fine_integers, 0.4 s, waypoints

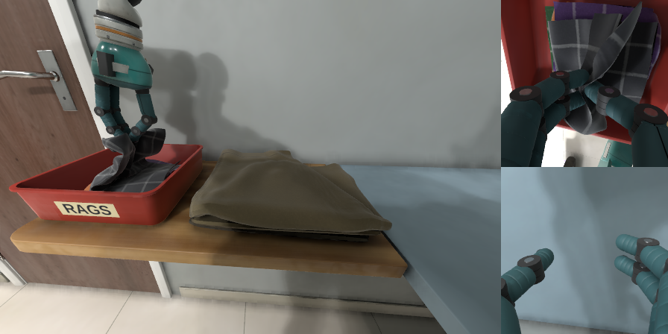R 515 -325 159, 0 -1 -100, 77 64 -1, 59, tips 0 -39 146, 12 38 147, -12 38 147. L 344 418 88, -10 20 -98, 45 -86 -22, 0, tips 0 9 145, 12 -4 146, -12 -4 146. Base. Head 30 25. Camera 181 46 169, 78 45 -42, 50 -87 0
51508,-32541,15861,13343,28433,-188,5948,0,-3894,14561,1152,3766,14668,-1151,3763,14689,34400,41835,8844,-28388,-6968,790,0,0,872,14452,1151,-374,14615,-1152,-357,14647,0,0,0,5252,4367

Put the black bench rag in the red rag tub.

51508,-32547,15857,13344,28435,-184,5994,0,-3958,14552,1151,3802,14671,-1152,3798,14693,35026,40496,7436,-27828,-6842,919,30,0,-1805,12787,1151,1808,13386,-1152,1872,13406,-8,2,0,5250,4366
